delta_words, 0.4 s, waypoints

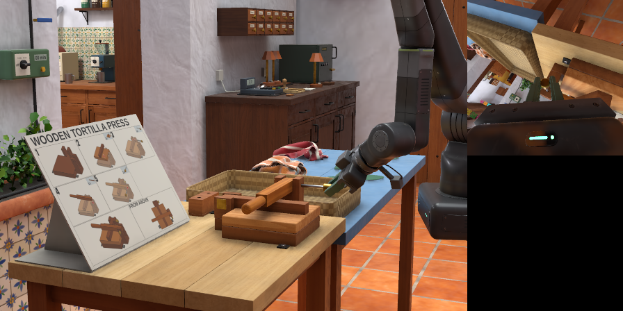R 237 374 1698, -49 61 62, -37 50 -78, 19. Base. Camera 468, 0 17 99, 100 0 0

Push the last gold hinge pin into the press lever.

R left 23 away 10 ccw 1 tipright 1 close 19 B500499501
